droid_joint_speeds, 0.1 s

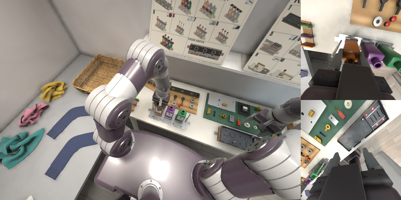R joints 33 24 13 107 1 36 -2, 376 -394 216, 1 1 -100, -53 -85 -1, 74. L joints -16 16 45 99 -1 20 17, 374 100 122, 0 1 -100, 0 -100 -1, 49. Torso joints 764. Base. Camera 4 24 824, 47 19 -86, 36 -93 0

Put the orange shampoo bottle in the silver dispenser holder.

[0.00, 0.00, 0.00, 0.00, 0.00, 0.00, 0.00, 0.22, -0.06, -0.01, 0.02, 0.00, -0.24, -0.04, 0.28, 0.32, -0.001, 0.000, 0.000, 0.00]
